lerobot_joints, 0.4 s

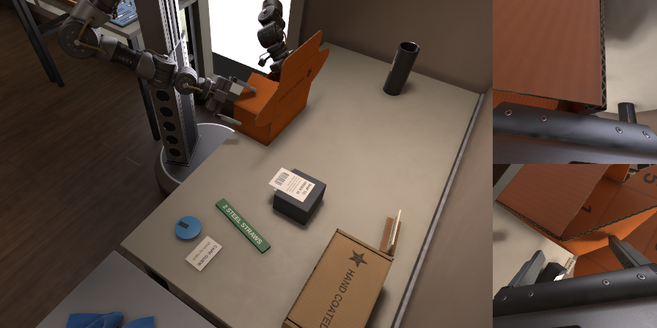R joints -46 28 -7 115 9 -4 74, 290 -335 132, 88 13 -45, 28 62 73, 110. L joints 34 0 -92 79 2 -65 69, 441 -116 75, 55 -24 -80, 43 90 2, 9. Torso joints 930. Base. Camera 463 -1210 884, -12 64 -76, 98 20 1
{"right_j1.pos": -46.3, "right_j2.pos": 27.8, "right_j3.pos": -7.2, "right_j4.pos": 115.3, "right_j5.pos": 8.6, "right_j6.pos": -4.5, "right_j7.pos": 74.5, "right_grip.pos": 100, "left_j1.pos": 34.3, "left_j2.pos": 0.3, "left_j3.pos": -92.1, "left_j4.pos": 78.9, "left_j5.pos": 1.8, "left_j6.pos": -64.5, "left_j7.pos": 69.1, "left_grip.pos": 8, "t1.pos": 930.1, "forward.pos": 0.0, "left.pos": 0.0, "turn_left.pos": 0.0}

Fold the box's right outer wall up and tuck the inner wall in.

{"right_j1.pos": -39.3, "right_j2.pos": 24.5, "right_j3.pos": -10.5, "right_j4.pos": 122.4, "right_j5.pos": 10.9, "right_j6.pos": -32.0, "right_j7.pos": 55.6, "right_grip.pos": 78, "left_j1.pos": 35.3, "left_j2.pos": -0.8, "left_j3.pos": -95.4, "left_j4.pos": 77.0, "left_j5.pos": 4.2, "left_j6.pos": -65.5, "left_j7.pos": 69.0, "left_grip.pos": 0, "t1.pos": 930.2, "forward.pos": 0.0, "left.pos": 0.0, "turn_left.pos": 0.0}
